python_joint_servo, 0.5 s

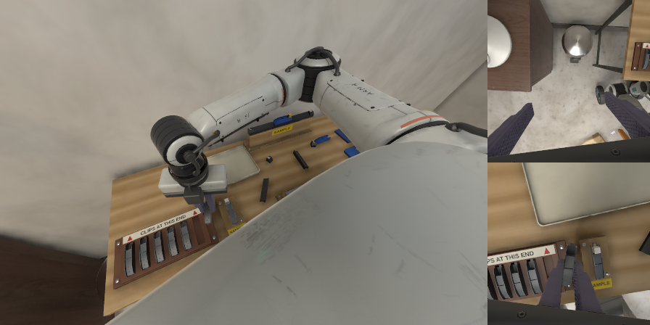R joints 86 27 -94 120 -96 87 124, 338 -64 877, 1 0 -100, -50 -87 0, 17. L joints 15 122 -4 99 122 -97 6, 323 493 1125, 0 0 -100, 0 -100 0, 128. Torso joints 349. Base. Head -35 52. Camera 132 -43 1311, 50 -35 -79, -57 -82 0
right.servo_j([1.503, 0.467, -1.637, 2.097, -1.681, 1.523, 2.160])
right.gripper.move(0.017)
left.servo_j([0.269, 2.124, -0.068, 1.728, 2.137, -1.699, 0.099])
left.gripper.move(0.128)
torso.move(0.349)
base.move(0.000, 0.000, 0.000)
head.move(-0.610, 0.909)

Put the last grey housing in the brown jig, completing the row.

right.servo_j([1.473, 0.292, -1.665, 2.029, -1.711, 1.505, 1.944])
right.gripper.move(0.000)
left.servo_j([0.270, 2.123, -0.069, 1.728, 2.137, -1.699, 0.099])
